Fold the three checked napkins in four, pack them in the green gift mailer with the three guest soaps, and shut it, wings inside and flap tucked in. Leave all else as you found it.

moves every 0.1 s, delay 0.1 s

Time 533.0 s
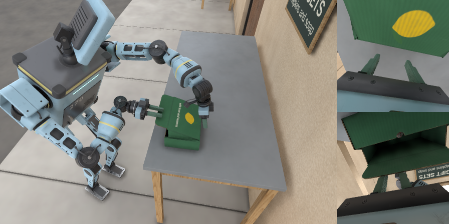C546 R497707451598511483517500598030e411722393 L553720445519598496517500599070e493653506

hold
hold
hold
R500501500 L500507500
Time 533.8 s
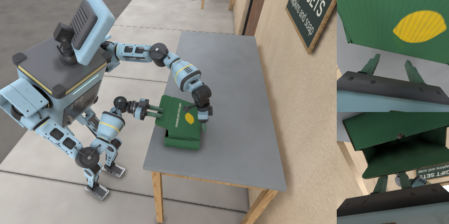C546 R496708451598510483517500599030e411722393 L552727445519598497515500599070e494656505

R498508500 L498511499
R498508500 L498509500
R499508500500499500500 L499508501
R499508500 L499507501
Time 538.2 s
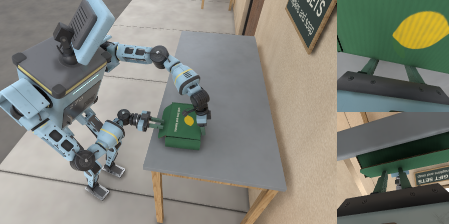C546 R498730451598509485515500599030e404729393 L552733446519598497514500599070e494660505

R507504497
R507504497
R507504497
hold
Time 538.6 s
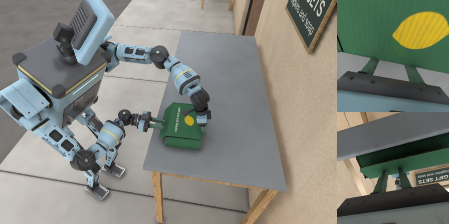C546 R499731451598510485515500599030e404728393 L552733446519598497514500599070e494660505

R506503497
hold
hold
hold
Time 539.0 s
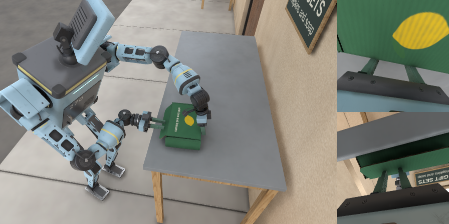C546 R499731451598510486515500599030e404728393 L552733446519598497514500599070e494660505

hold
R506503497
R507503497
R507502497
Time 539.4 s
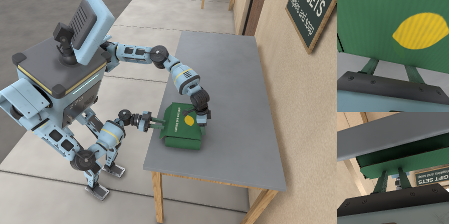C546 R499731451598510486515500599030e404728393 L552733446519598497514501599070e494660505

R507502497
R508501497
R509500497
R508499497
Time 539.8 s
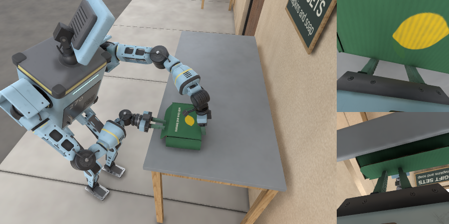C546 R500731451598510486514500599030e405728393 L552733446520598497514500599070e494660505

R508498497
R508497497
R509496497
R507495498e506494500
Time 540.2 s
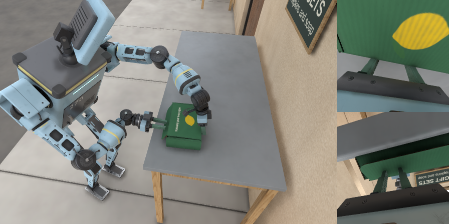C546 R501731450598511486515500599030e405728393 L552733446519598497514500599070e494660505

R506494498
R505494498
hold
R504497498
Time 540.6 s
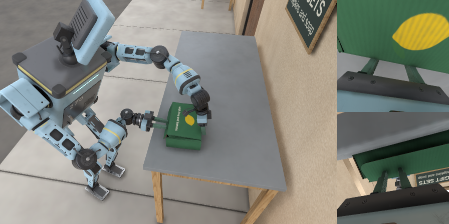C546 R502729450598511485515500599030e407726393 L552733446519598497514500599070e494660505

hold
hold
hold
hold
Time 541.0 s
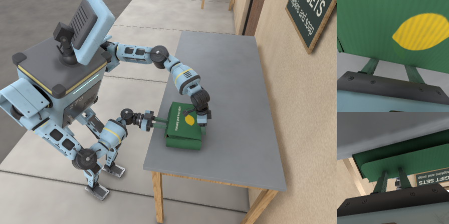C546 R502729450598511486515500599030e407726393 L552733446519598497514500599070e494660505

R503497499
R504496499
R504494498
R504493498
R504493498
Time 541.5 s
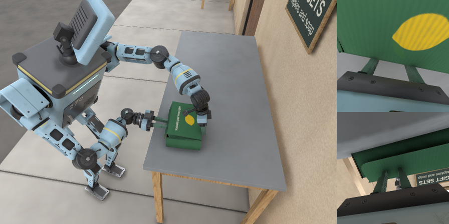C546 R502728450598511485515500599030e407726393 L552733446519598497514500599070e494660505

R504493498
R504492498
R505492498
R505492498
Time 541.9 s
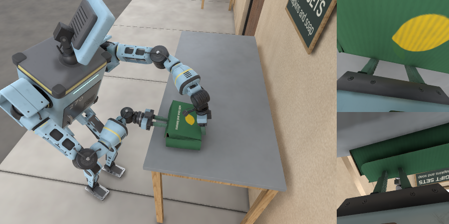C546 R503726450598511486515500599030e408725393 L552733446519598497514500599070e494660505

R504491498
R504491498
R505492498
R505492498
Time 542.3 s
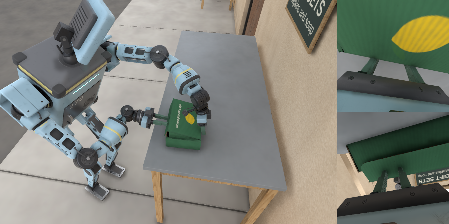C546 R503723450598511485515500599030e408724393 L552733446519598497514500599070e494660505

R505491498
R505491498
R505491498e506493498
R505491498
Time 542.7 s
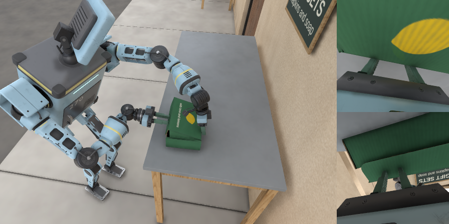C546 R504720450598511485515500599030e410723393 L552733446519598497514500599070e494660505

R506491498
R506491498
R506492498
R505493498
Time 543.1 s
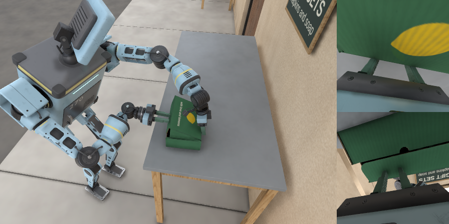C546 R506716450598511485515500599030e411721393 L552733446519598497514500599070e494660505

R504495498
R504496498
hold
hold
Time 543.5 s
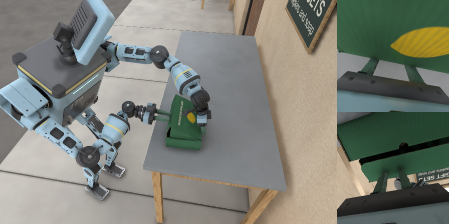C546 R506714449598511485515500599030e412721393 L552733446519598497514500599070e494660505

R503500498500500500500
hold
hold
hold
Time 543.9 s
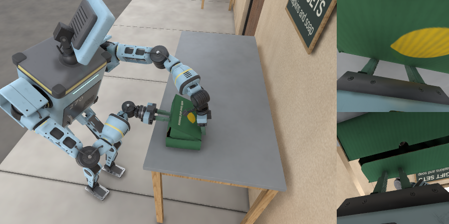C546 R507714449598511486514500599030e412720392 L552733446519598497514500599070e494660505

hold
hold
R503500498500501499500
R503500498500501498500
R504501498499501497500
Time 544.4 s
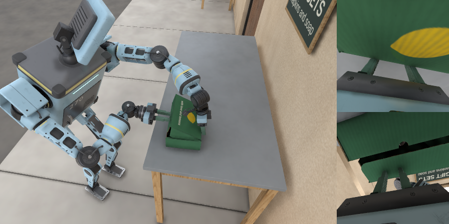C546 R507714449598510486514500599030e412720392 L552733446519598497514500599070e494660505

R504502498499501497500
R504502498499501497500
R504502498499501497500
R504502498499501497500
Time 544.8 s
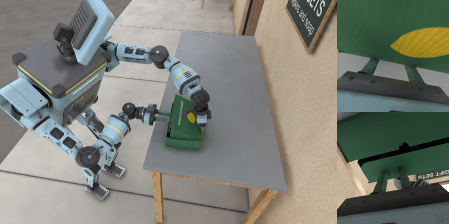C546 R507714449599505485515500599030e412721393 L552733446519598497514500599070e494660505

R504502498
R504502498500500498500
R504502498500500498500
R503503498499501498500
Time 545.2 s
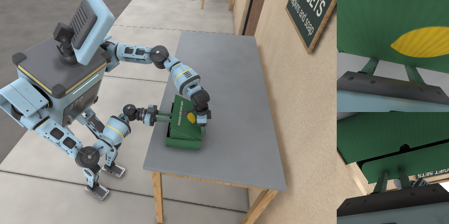C546 R508715449599501486514499599030e411722393 L552733446519598497514500599070e494660505

R503504498
R503504498
R502505498
R502505498500501501500
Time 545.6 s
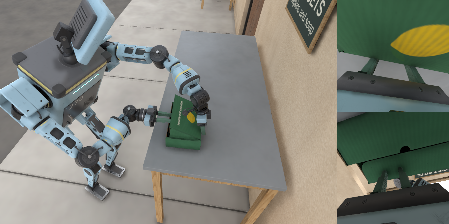C546 R508716449599499486514500599030e411722393 L552733446519598497514500599070e494660505

R502506498
R502506498
R502506498
R502505498e502498500
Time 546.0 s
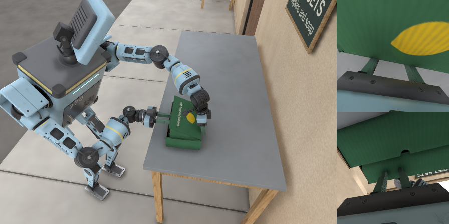C546 R507718449599499486514500599030e410723393 L552733446519598497514500599070e494660505

hold
R503502498
hold
hold
hold
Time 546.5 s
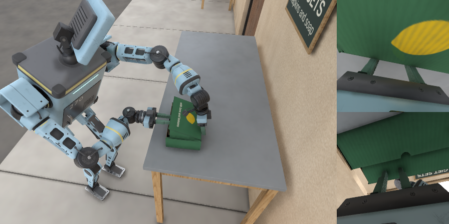C546 R507719449599500486514500599030e410723393 L552733446519598497514500599070e494660505

hold
R503502498
R503503498
R503504498
R503504498
R503505498
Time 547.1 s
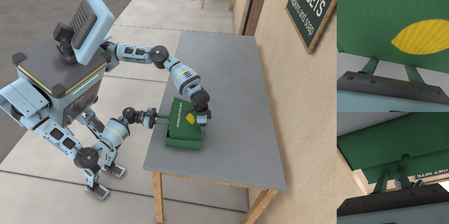C546 R506720449599500486514500599030e409724393 L552733446519598497514500599070e494660505

R503505498
R502505498
R502504498
R503504498
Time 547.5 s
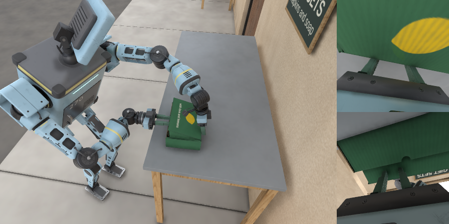C546 R506721449599500486514500599030e409724393 L552733446519598497514500599070e494660505

R503503498
hold
R503502498
hold
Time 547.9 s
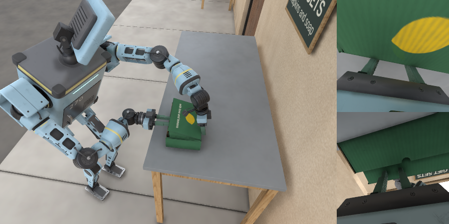C546 R506722450599500486514500599030e408725393 L552733446519598497514500599070e494660505

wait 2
R503500498
R501500499
R498500500
R496499500500501501506
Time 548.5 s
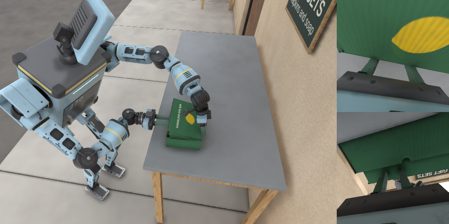C546 R505722450599500486514500599030e408725393 L552733446519598497514500599070e494660505

R497496502500500503500
R498492504501500505512
R498486508502500508500e510492504
R499481511502500511511
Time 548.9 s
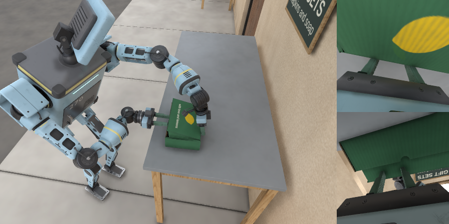C546 R504721450599504485515500599048e408725394 L551733445519598497514500599070e494660505

R501480512502500513500
R503482512502500514508
R505486510502500513500
R507490508502500512500
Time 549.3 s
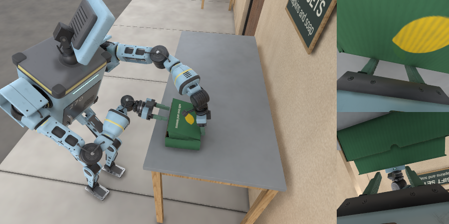C546 R504713455596523486515500599067e415720398 L551733445519598497514500599070e494660505

R506494506501500510500
R504496504501500506500
hold
R501500500500500501503
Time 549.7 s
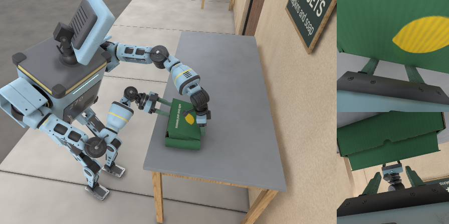C546 R507709458592537486515500599067e420716403 L551733445519598497514500599070e494660505

hold
R500500500
hold
hold
R502501499
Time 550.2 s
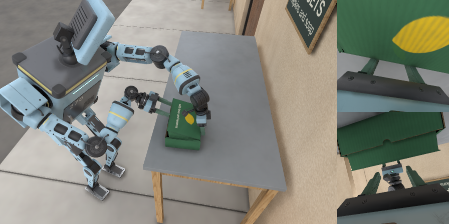C546 R507709458591538486515500599070e420716404 L551733445519598497514500599070e494660505

R503501499
R505502499
R508504500
R508505500
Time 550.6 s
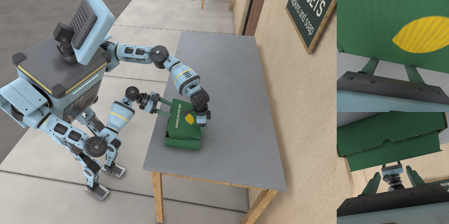C546 R508710458591538486515500599070e420715404 L551733445519598497514500599070e494660505

R507505500e502498499
R504506500e501499498
R502507500
R501508500
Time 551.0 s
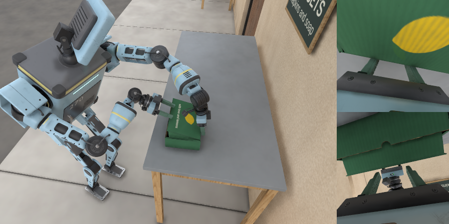C546 R511713458592538486515500599070e421715404 L551733445519598497514500599070e494660505

R500509499
R499509500
R499509500
R499509500
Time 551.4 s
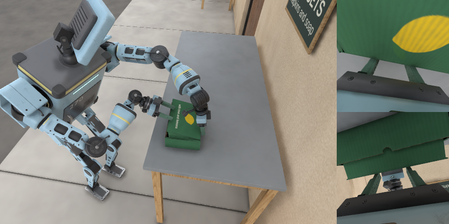C546 R511716458592538486515500599070e419716404 L551733445519598497514500599070e494660505

R499509500
R500508500
R500508500
R499507500
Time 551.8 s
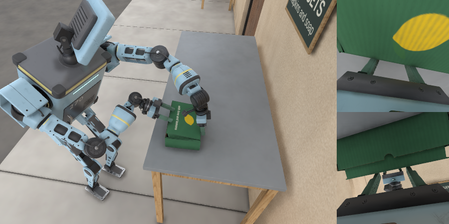C546 R511720458592538486515500599070e418718404 L551733445519598497514500599070e494660505

R499506500
hold
R500502500
hold
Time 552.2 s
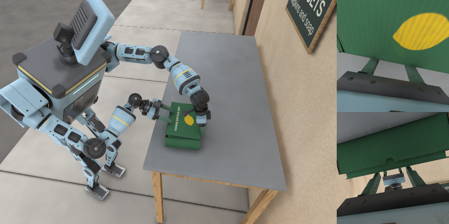C546 R510722458592538486515500599070e417719404 L551733445519598497514500599070e494660505

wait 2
R500502500
R500503500
R500504500
R500505500
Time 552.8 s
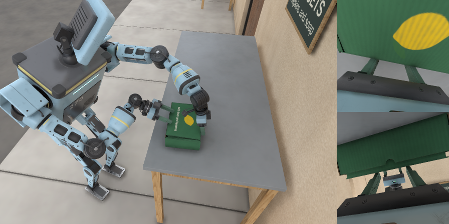C546 R510722458592538486515500599070e417720404 L551733445519598497514500599070e494660505

R500506500
R500506500e500499498
R500504500
R501502500
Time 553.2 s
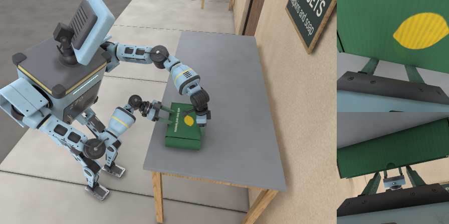C546 R510725458592538486515501599070e417720404 L551733445519598497514500599070e494660505

R501502500
hold
R500501500
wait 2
R500501500
R500502500
R500503500
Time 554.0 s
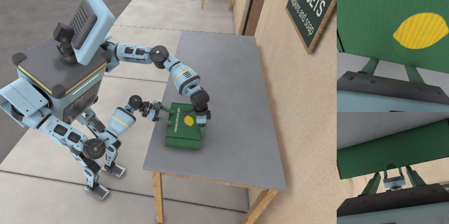C546 R510725458592538486515500599070e417720404 L551733445519598497514500599070e494660505

R500503500
hold
hold
hold
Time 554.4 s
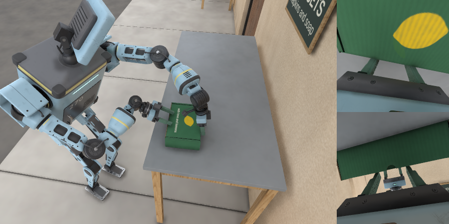C546 R510726458592538486515500599070e416720404 L551733445519598497514500599070e494660505

R501500500 L501502500
R501498500 L502501500
R500494500 L504500499
R499490500500500499505 L505497499500500499506
R497488500 L504491500
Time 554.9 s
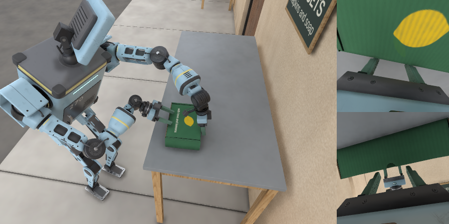C546 R510724458592538486515500599070e417720404 L552733445519598497514500599070e494660505

R494488500500500500515 L504484502500500500510
R487488499 L503473506
R480488497500500500510 L503462510500500500509
R476488495e495502489 L503456514
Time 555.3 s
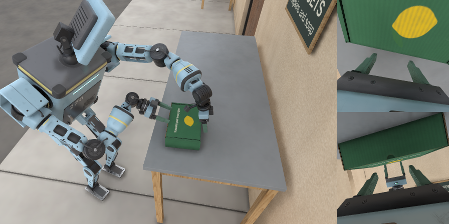C546 R506719458592538486515500599092e417720403 L554724447519598497514500599093e494657506

R475489494500500500503e495502488 L503457517500500500504
R477491494e494503490 L502462520e499476518
R478493494500500500504e493504492 L500468523500500500504e498478522
R479494493e493503491 L498471529e498479529
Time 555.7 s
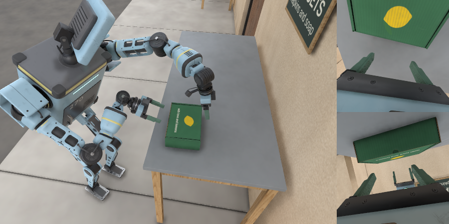C546 R495714455592537487515500599102e414721398 L554706455519598497514500599103e494646514

R479494492500500500504 L495473534500500501503
R479494491 L492474539
R479495491 L490476541500500500503e496490546
R481496491 L490480541e496496544
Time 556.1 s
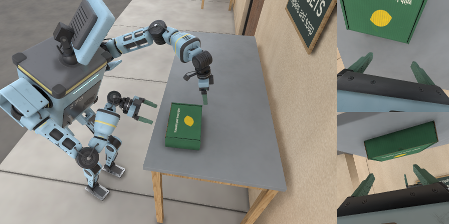C546 R485711451592537487514500599106e411723393 L552694471519598497514501599109e492638530

R484497492500501500503 L491485537
R489499494 L494490527
R493500496 L496494517e500507516
L498498508e501507508
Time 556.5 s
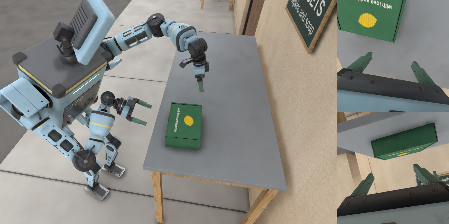C546 R479710448592537486515500599109e408724390 L548688485520598497514500599109e490636547

hold
hold
hold
hold
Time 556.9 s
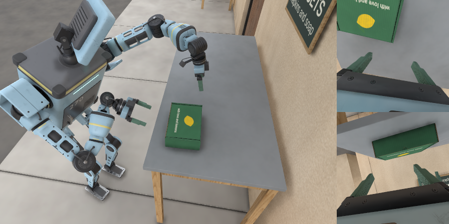C546 R479710448592537486515500599109e407724390 L548687486519598497514500599109e490638549

hold
hold
hold
hold
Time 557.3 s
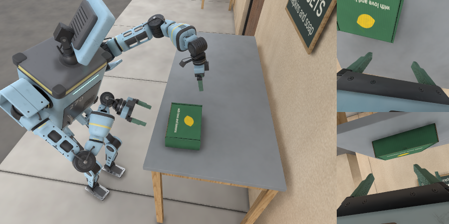C546 R479710448592537486515500599109e407724390 L548688486519598497514500599109e490638549

hold
hold
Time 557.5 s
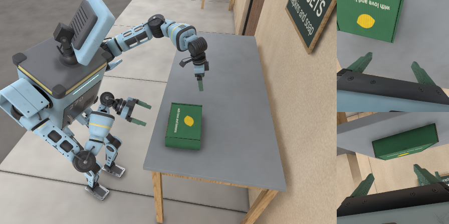C546 R479710448592537486515500599109e407724390 L548688486519598497514500599109e490638549

hold
hold
hold
hold
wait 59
done
